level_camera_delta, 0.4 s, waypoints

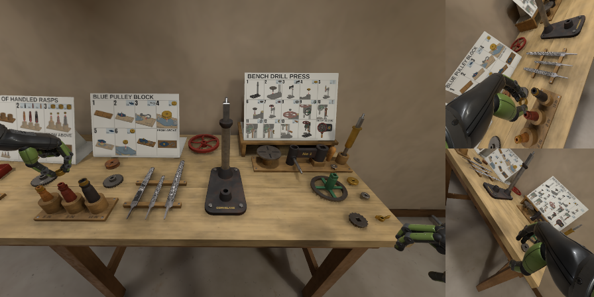R 414 398 168, -12 97 21, -50 -25 83, 48, tips 15 16 124, 24 78 125, 6 79 125, -10 41 65, -21 39 60. L -460 326 366, 0 100 0, -58 0 -81, 12, tips 15 -32 124, 24 -60 125, 6 -58 125, -10 -42 56, -22 -42 51. Base. Camera 517, 0 57 82, 100 0 0

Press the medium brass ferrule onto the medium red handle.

R503501500500500500501t500500500r500500500l501500500 L504499501500500500488t501484494i498508497m500508497r500500500l501501501 B509537501
